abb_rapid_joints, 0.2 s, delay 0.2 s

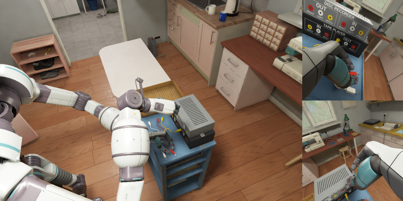R joints 70 38 -56 120 24 -93 119, 726 -73 402, 48 47 -74, 70 -71 0, 12, tips 21 35 153, 23 81 155, 9 54 93. L joints 43 26 -64 93 -7 -40 126, 711 -89 34, 32 -76 -57, -91 -41 4, 9, tips 21 -37 153, 23 -79 155, 9 -54 92. Torso joints 555. Base. Camera 455 -670 1113, 20 68 -71, 93 -35 -7
T_ROB_R: MoveAbsJ [69.8,38.1,-55.7,120.1,24.2,-92.9,118.8], vmax, fine, tool0;
T_ROB_R: g_MoveTo 12.2;
T_ROB_R: Set_thumb [21.0,34.9,152.9];
T_ROB_R: Set_index [23.0,80.8,154.5];
T_ROB_R: Set_middle [8.7,54.2,92.9];
T_ROB_L: MoveAbsJ [42.6,26.3,-64.3,93.2,-7.0,-39.8,125.7], vmax, fine, tool0;
T_ROB_L: g_MoveTo 9.2;
T_ROB_L: Set_thumb [21.4,-37.1,153.2];
T_ROB_L: Set_index [23.2,-79.1,154.7];
T_ROB_L: Set_middle [8.8,-54.3,92.5];
Set_torso [554.8];
Set_base [0.0,0.0,0.0];

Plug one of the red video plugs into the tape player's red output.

T_ROB_R: g_MoveTo 12.4;
T_ROB_R: Set_thumb [21.1,34.7,152.9];
T_ROB_R: Set_index [22.5,80.8,154.4];
T_ROB_R: Set_middle [8.0,54.1,92.2];
T_ROB_L: MoveAbsJ [42.6,25.4,-64.1,90.9,-7.3,-38.4,125.6], vmax, fine, tool0;
T_ROB_L: g_MoveTo 12.1;
T_ROB_L: Set_thumb [21.4,-35.1,153.2];
T_ROB_L: Set_index [23.2,-81.1,154.7];
T_ROB_L: Set_middle [8.8,-54.3,92.6];
